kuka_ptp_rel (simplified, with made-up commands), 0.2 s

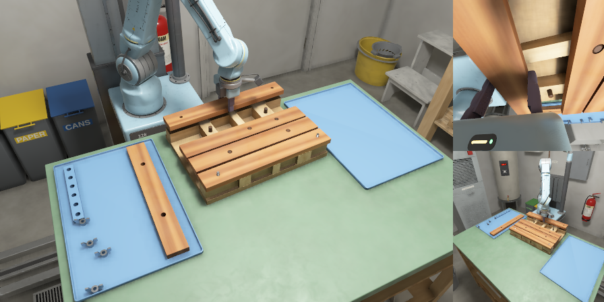R joints -32 16 4 126 -13 45 112, 368 220 98, 0 0 -100, 100 6 0, 57. Torso joints 488. Base. Camera 1234 -187 821, -66 30 -69, 41 91 0

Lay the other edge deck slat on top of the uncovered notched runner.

PTP_REL {A1 -0.08, A2 1.19, A3 -0.12, A4 0.47, A5 0.41, A6 -1.93, A7 0.61}
GRIP(47.8)
